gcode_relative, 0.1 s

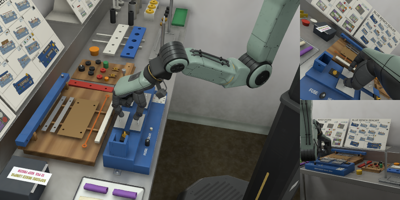R 251 447 129, 1 1 -100, 79 61 1, 16, tips 19 30 149, 20 78 150, 8 52 89, -13 48 80. Base. Camera -379 912 855, 57 -50 -65, -63 -77 4

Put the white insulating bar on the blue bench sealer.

G91 G1 X5.2 Y2.2 Z0.0 A0.2 B0.0 C-0.3 S10.5
M100 (thumb) 1.1 8.2 -1.9
M100 (index) 2.0 -6.8 -1.9
M100 (middle) 0.1 -0.7 -1.6
M100 (ring) 0.1 0.8 -1.6
